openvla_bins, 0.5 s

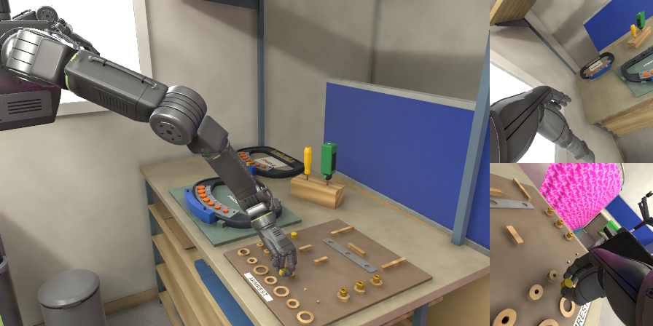R 95 266 948, 2 94 33, 67 23 -71, 11, tips 13 27 104, 20 51 106, 5 50 105, -8 34 49, -18 34 44. L -594 -371 1420, 3 94 33, -74 24 -62, 81, tips 13 10 103, 18 -89 104, 3 -90 105, -11 -90 102, -24 -88 86. Base. Camera 609, -2 -94 -33

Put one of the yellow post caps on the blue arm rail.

83 77 181 128 74 109 0 128 129 128 128 127 127 128 128 128 128 129 127 128 129 127 128 128 128 128 128 128 255 128 128 128 128 128 128 128 128 128 128 128 128 128 128 128 128 128 128
